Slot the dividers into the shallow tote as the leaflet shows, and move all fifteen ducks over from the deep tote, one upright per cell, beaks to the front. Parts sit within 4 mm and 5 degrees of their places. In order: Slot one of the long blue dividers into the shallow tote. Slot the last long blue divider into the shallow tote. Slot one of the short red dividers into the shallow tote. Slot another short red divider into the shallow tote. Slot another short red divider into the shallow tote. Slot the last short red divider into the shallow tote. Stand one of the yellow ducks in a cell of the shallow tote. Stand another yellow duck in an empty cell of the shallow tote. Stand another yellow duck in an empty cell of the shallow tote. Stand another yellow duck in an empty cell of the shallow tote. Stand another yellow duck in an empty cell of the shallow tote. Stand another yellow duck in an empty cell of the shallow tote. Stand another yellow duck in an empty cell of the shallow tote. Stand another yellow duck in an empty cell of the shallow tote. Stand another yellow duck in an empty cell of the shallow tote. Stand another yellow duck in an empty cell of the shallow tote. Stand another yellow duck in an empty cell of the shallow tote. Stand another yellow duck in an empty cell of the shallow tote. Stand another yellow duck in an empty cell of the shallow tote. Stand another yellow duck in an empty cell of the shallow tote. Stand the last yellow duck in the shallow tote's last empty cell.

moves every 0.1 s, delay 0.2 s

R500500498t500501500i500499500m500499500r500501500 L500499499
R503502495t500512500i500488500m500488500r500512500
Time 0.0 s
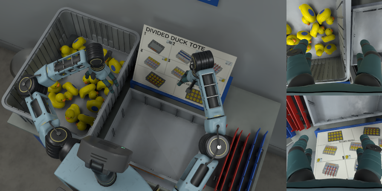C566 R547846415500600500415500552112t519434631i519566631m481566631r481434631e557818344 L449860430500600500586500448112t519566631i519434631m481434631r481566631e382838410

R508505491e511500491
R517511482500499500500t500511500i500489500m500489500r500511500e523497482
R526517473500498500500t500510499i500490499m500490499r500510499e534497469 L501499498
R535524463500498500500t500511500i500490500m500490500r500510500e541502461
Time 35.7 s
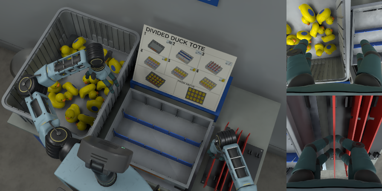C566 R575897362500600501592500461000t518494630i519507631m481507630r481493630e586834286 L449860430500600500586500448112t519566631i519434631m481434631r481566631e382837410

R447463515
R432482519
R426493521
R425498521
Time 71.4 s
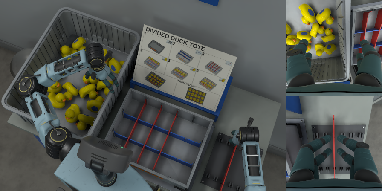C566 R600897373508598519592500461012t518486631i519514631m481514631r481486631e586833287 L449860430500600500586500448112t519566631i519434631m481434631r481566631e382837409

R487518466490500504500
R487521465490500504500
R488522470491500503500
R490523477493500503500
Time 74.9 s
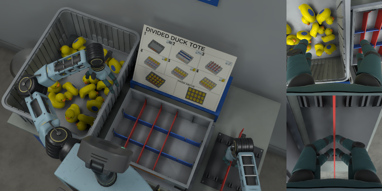C566 R592900355500600501592500461000t518494630i519507631m481507630r481494630e585833279 L449860430500600500586500448112t519566631i519434631m481434631r481566631e382837410

R458456509e501487513
R438477514
R426491516
R422498517
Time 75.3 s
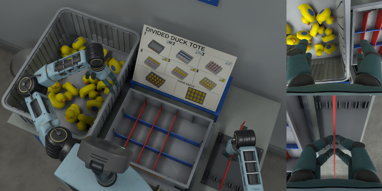C566 R583883357501600501592500461000t518494630i519507631m481507630r481494630e586829281 L449860430500600500586500448112t519566631i519434631m481434631r481566631e382837410

R421501517
R424502516
R429504515e492499549
R442507512e491500542
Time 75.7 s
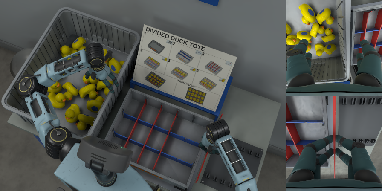C566 R554882365501600500592499461000t518494630i519507631m481507630r481494630e586829296 L449860430500600500586500448112t519566631i519434631m481434631r481566631e382837410

R457510508e491501533
R474509504
R487505501
hold
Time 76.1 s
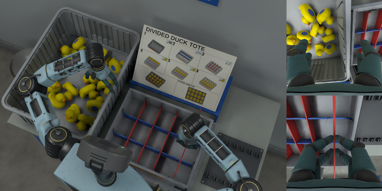C566 R538885370501600500592499461000t518494630i519507631m481507630r481494630e583829308 L449860430500600500586500448112t519566631i519434631m481434631r481566631e382837410

hold
hold
R500500499
R499501499502500500500
R499503499503500499500
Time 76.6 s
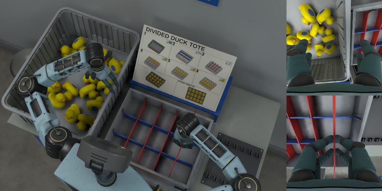C566 R537886370500600500592500461000t518494630i519507631m481507630r481494630e583830309 L449860430500600500586500448112t519566631i519434631m481434631r481566631e382837409

R499505499503500499500
R499506498503500499500
R499506498
R499506497
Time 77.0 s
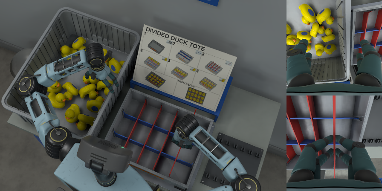C566 R536887370501600503592500461000t518494630i519507631m481507630r481494630e583830308 L449860430500600500586500448112t519566631i519434631m481434631r481566631e382837409

R499506497
R500506498
R500507498
R500507498t500523485r500534474
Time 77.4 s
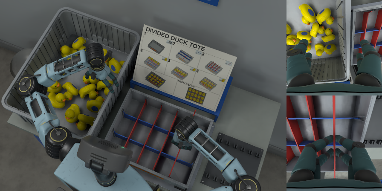C566 R536890370502600504592500461000t518494630i519507631m481507630r481494630e583831308 L449860430500600500586500448112t519566631i519434631m481434631r481566631e382837409

R500507499499500500500
R500507499498500501500
R500507500
R500506500498500501500
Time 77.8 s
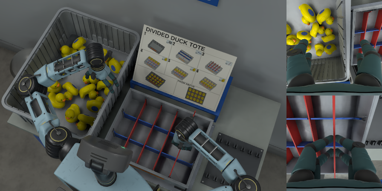C566 R536892370501600503592500461000t518494630i519507631m481507630r481494630e583832308 L449860430500600500586500448112t519566631i519434631m481434631r481566631e382837409

R499504500
hold
hold
hold
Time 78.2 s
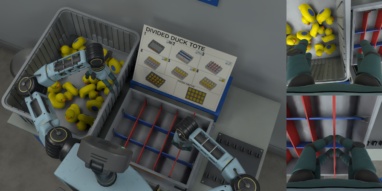C566 R536894370501600501592500461000t518494630i519507631m481507630r481494630e583833309 L449860430500600500586500448112t519566631i519434631m481434631r481566631e382837409

R500507499
R500515499
R500523500
R499527500499500501500
R499529499
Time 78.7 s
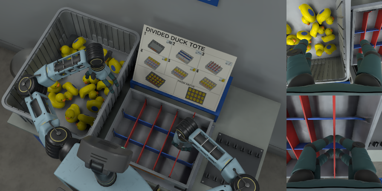C566 R537900370501600501592500461000t518494630i519507631m481507630r481494630e583835309 L449860430500600500586500448112t519566631i519434631m481434631r481566631e382837409

R499529499
R499524499501500500500
R499519499
R499513499
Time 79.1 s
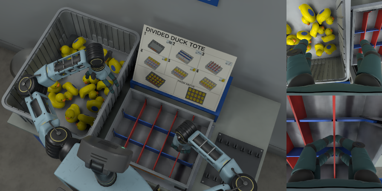C566 R537908370500600500592500461000t518494630i519507631m481507630r481494630e582839310 L449860430500600500586500448112t519566631i519434631m481434631r481566631e382837409

R500508499
R500504499t501523486m500464471
hold
hold
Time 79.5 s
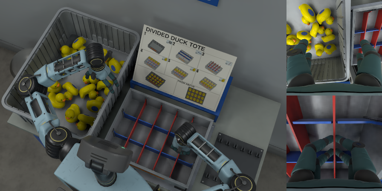C566 R536912370500600501592500461000t518494630i519507631m481507630r481494630e582841310 L449860430500600500586500448112t519566631i519434631m481434631r481566631e382837409

hold
R499501499t500512494i500478487m500480488r500519489
Rt499500500i500499500m500501500r500501500
Rt500498500i500502500m500502500r500498500
R500500499t500496500i500504500m500504500r500496500
R500497499t500496500i500503500m500503500r500496500
R500492499t500497500
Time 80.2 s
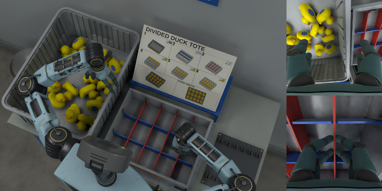C566 R536912370500600501592500461003t518491630i519510631m481510631r481491630e582841310 L449860430500600500586500448112t519566631i519434631m481434631r481566631e382837409

R500486499t500498500i500503500m500502500
R500483499t500498500m500502500r500498500
R500483500t500498501r500498501
R500487500
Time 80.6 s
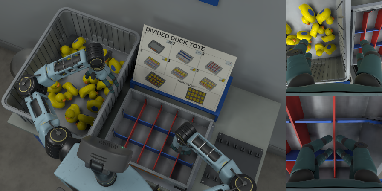C566 R536909370500600501592500461009t518488630i519513631m481513631r481488630e582839310 L449860430500600500586500448112t519566631i519434631m481434631r481566631e382837409

R500492499i500501500r500498501
Rt500499500m500501500r500499500
hold
hold
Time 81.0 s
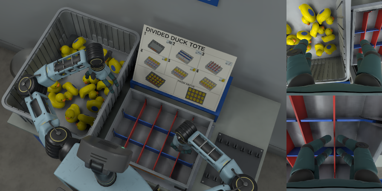C566 R536905370500600501592500461012t518486631i519514631m481514631r481486631e582838309 L449860430500600500586500448112t519566631i519434631m481434631r481566631e382837409

hold
Re499496503 L500499499
R499495499e500492503 L500495499e501496500
R499487499e500486502 L500487499e501488500
R500478499e500479501 L500478499e501479500
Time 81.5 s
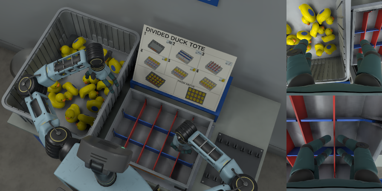C566 R536905370500600501592500461013t518486631i519514631m481514631r481486631e582837310 L449860430500600500586500448112t519566631i519434631m481434631r481566631e382837410

R500471499e500473501 L500471498e502474501
R500469499e500473501 L500469498e503474502
R500473499e500477501 L500473499e502477501
R500476499e500478501 L500476499e501479500
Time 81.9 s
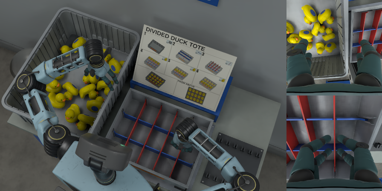C566 R536896370500600501592500461013t518486631i519514631m481514631r481486631e582829310 L449851430500600500586500448112t519566631i519434631m481434631r481566631e383829410

R500477499e499477501 L500476499e501477500
R500475499e499475501 L500475499e501475500
R500477499e499475501 L500477499e499474499
R500484499e499481502 L500484499e499480499
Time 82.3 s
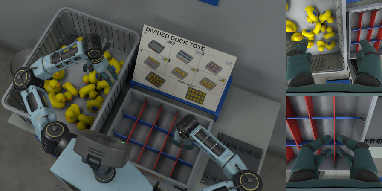C566 R536887370500600501592500461013t518486631i519514631m481514631r481486631e582820310 L449843430500600500586500448112t519566631i519434631m481434631r481566631e383821410

hold
hold
hold
B501501501
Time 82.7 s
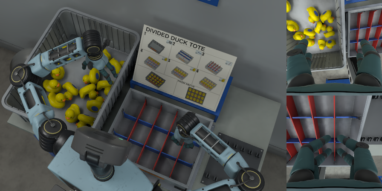C566 R536884370500600501592500461013t518486631i519514631m481514631r481486631e582816310 L449839430500600500586500448112t519566631i519434631m481434631r481566631e382815410

B506507505
B515518513
L498501502 B524529522
B531538529
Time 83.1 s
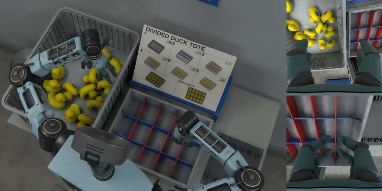C566 R533883377500600501593501463013t518486631i519514631m481514631r481486631e581816316 L444838435500600501587501450112t519566631i519434631m481434631r481566631e379816413

B535542532
B534540531
B529534526
B520525519
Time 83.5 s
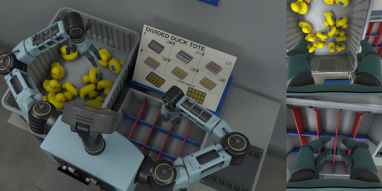C566 R519884404500600500596500471013t518486631i519514631m481514631r481486631e572816348 L425840455500600499591500458112t519566631i519434631m481434631r481566631e362816426

B510513510
hold
hold
hold
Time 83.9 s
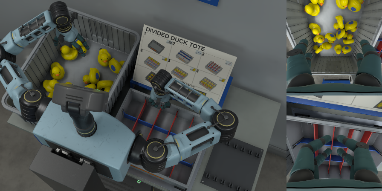C566 R513883413500600501597500475013t518486631i519514631m481514631r481486631e567815360 L417839460500600500592500461112t519566631i519434631m481434631r481566631e355815430

hold
hold
hold
hold
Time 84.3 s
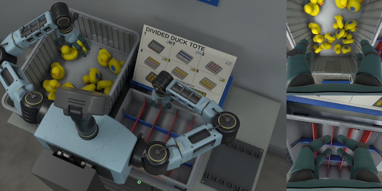C566 R513884414500600501597500475013t518486631i519514631m481514631r481486631e567816361 L418839461500600500592500461112t519566631i519434631m481434631r481566631e355815430

hold
hold
hold
L501504500500506500500t500498500i500502500m500502500r500497500e500499500
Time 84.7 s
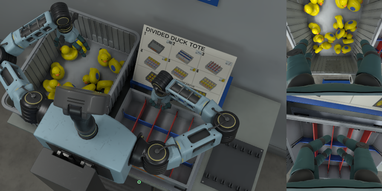C566 R513883413500600501597500475013t518486631i519514631m481514631r481486631e567816360 L418839460500600500592500461112t519566631i519434631m481434631r481566631e355815430

L502508501501514500500t500488500i500512500m500512500r500488500e498495499
L505516502501527500500t500488500i500512500m500512500r500488500e495493497
L507524504502538500500t500489500i500511500m500511500r500489500e497497498
L509531505502548500500t500489500i500511500m500511500r500489500
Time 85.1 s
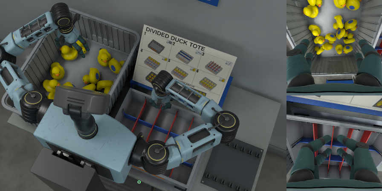C566 R513884413500600501597500475013t518486631i519514631m481514631r481486631e567816360 L418842461500600500585500448098t519557631i519442632m481442632r481558631e354814430

L510535506503555501500t500489500i500511500m500511500r500489500
L510537506503559501500t500489500i500511500m500511500r500489500
L510537507503560501500t500489500i500511500m500511500r500489500
L510538507503560502500t500490500i500511500m500511500r500489500
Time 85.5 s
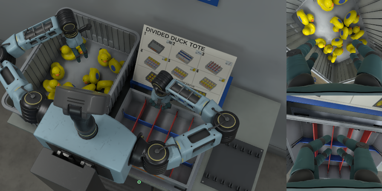C566 R513883414500600501597500475013t518486631i519514631m481514631r481486631e567816361 L422853463500600503539503408074t519544631i519454631m481454631r481546631e355816430

L510538507503560502500t500496500i500504500m500504500r500496500
L511538506503560503500t500497500i500504500m500504500r500496500
L511537506503560503500t500498499i500503499m500503499r500497499
L511538507504560504500t500493499i500510499m500510499r500490499
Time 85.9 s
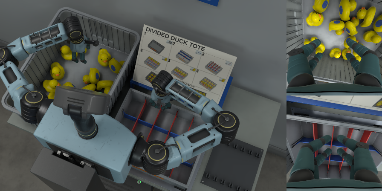C566 R513883414500600501597500475013t518486631i519514631m481514631r481486631e567816360 L426867466500600506468505405058t519536631i519462632m481462632r481538631e356821431

L511538507504561504500t500498500i500503500m500503500r500497500
L510538507504560505500t500501500
L509537506503559505500r500503500
L507537506503555505500r500502500
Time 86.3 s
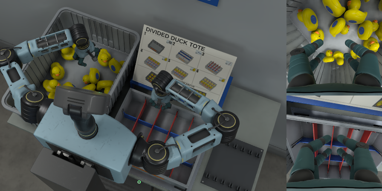C566 R513883414500600501597500475013t518486631i519514631m481514631r481486631e567816360 L429880469501600509413505451049t519533631i519467631m481467631r481532631e359825432

L505535505503549505500i500499500m500499500
L503531504503534503500
L501525502502520502500
L500515501
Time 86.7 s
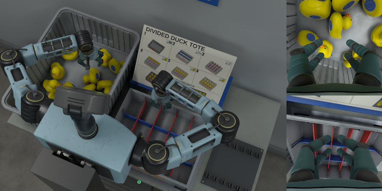C566 R513883414500600501597500475013t518486631i519514631m481514631r481486631e567816360 L432893471501599511400500508052t519534631i519466631m481466631r481534631e362829432

L500507499
L500502499
hold
hold
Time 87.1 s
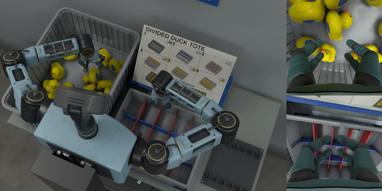C566 R513883413500600501597500475013t518486631i519514631m481514631r481486631e567816360 L432897471501599512401499516052t519534631i519466631m481466631r481534631e363830432

hold
hold
hold
L500498498
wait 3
L500507500500500501500e504500503
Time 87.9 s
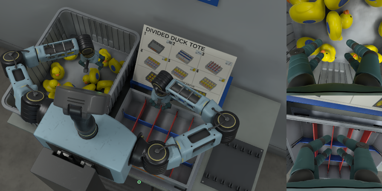C566 R513883413500600501597500475013t518486631i519514631m481514631r481486631e567816360 L432897471501599512401500516052t519534631i519466631m481466631r481534631e363830432

L500516500500500502500
L500526501501500502500
L500532502501500502500
L500531501
L500525501
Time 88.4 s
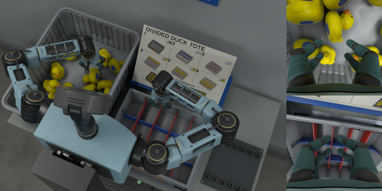C566 R513883414500600501597500475013t518486631i519514631m481514631r481486631e567816360 L432903472500599512401498516052t519534631i519466631m481466631r481534631e365832433

L500517501
L499511500
L500506500
hold
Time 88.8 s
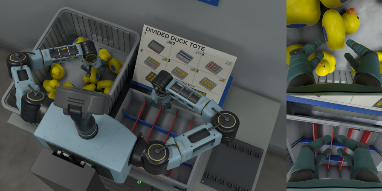C566 R513883414500600501597500475013t518486631i519514631m481514631r481486631e567816360 L432912473499599513401497515052t519534631i519466631m481466631r481534631e367835432

hold
hold
R496496499502500501500t500494500i500506500m500506500r500493500 Lt500494500i500506500m500506500r500494500
R491492500504500502500t500482500i500518500m500518500r500482500 L500500499t500488500i500512500m500512500r500488500
